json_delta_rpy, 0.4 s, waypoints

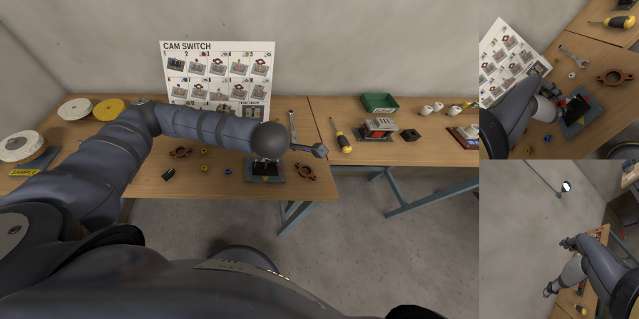R 358 -444 1327, 90 43 -4, 43 -90 0, 96, tips 15 -12 123, 21 106 124, 4 106 125, -13 107 122, -28 104 102. L 442 -1 954, 1 1 -100, -100 -2 -1, 13, tips 15 -34 124, 21 -60 126, 4 -62 125, -13 -56 121, -28 -58 109. Head 14 56. Camera 119 17 1394, 54 13 -83, 24 -97 0

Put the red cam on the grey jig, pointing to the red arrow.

{"right": {"position": {"x": 0.0, "y": 0.3, "z": 0.0}}, "left": {"position": {"x": 0.2, "y": -0.2, "z": -12.0}, "grip": 0.00, "thumb": {"thumb_x": 1.6, "thumb_y": -9.5, "thumb_z": -2.3}, "index": {"index_x": -0.4, "index_y": 6.5, "index_z": -2.3}, "middle": {"middle_x": 0.8, "middle_y": 5.6, "middle_z": -1.8}, "ring": {"ring_x": 0.0, "ring_y": 0.1, "ring_z": 0.0}, "little": {"little_x": 0.1, "little_y": -0.4, "little_z": 0.0}}, "head": {"pan": -0.1, "tilt": 0.0}}
